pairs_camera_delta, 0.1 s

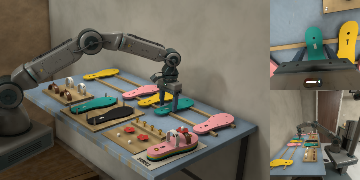R 148 70 1707, -3 93 37, -62 -31 72, 71. Base. Camera 719, 3 -93 -37

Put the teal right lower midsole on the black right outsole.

position x=+0 y=+7 z=+3 rotation rx=+0.0 ry=+0.0 rz=-0.1
